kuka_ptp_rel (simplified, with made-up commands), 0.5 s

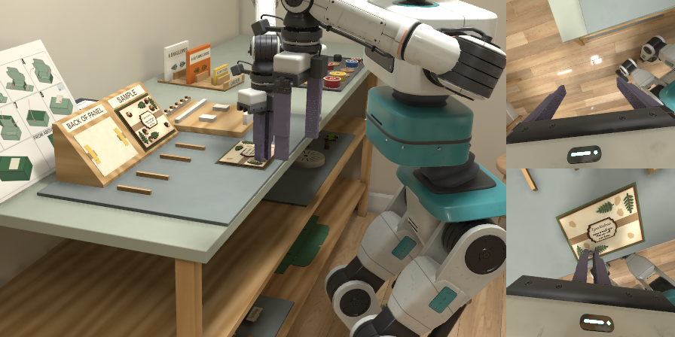R joints 112 21 -118 110 -77 65 138, 390 -69 31, 0 0 -100, -84 -55 0, 12. L joints 120 67 -97 107 -73 106 6, 400 345 206, 0 0 -100, -57 -82 0, 126. Torso joints 286. Base. Camera 671 1548 626, -15 -92 -36, -99 15 2

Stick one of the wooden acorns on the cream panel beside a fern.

R: PTP_REL {A1 0.09, A2 0.04, A3 0.08, A4 0.01, A5 0.11, A6 0.10, A7 -0.04}
R: GRIP(26.6)
